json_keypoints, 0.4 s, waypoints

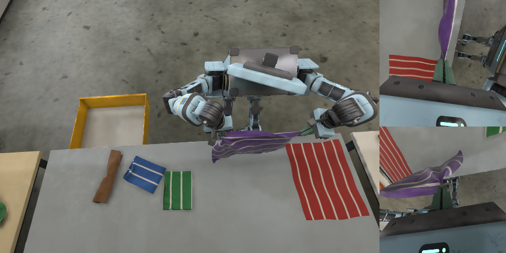R 479 -230 1159, -5 29 -96, -2 -96 -29, 2. L 478 118 1157, -6 -27 -96, -100 0 6, 3. Base. Camera 863 -330 2000, -45 -5 -89, -1 100 -5
{"right": {"points": [485.1, -264.0, 1273.8, 479.5, -218.9, 1162.2, 479.0, -240.2, 1155.8]}, "left": {"points": [485.1, 150.9, 1272.5, 467.0, 118.3, 1157.9, 489.6, 118.3, 1156.5]}, "base": [0.0, 0.0, 0.000]}

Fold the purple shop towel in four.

{"right": {"points": [481.5, -266.5, 1278.0, 475.6, -221.9, 1166.3, 475.2, -241.0, 1160.5]}, "left": {"points": [481.7, 151.0, 1277.3, 462.5, 118.5, 1162.7, 487.2, 118.5, 1161.2]}, "base": [0.0, -0.1, 0.000]}
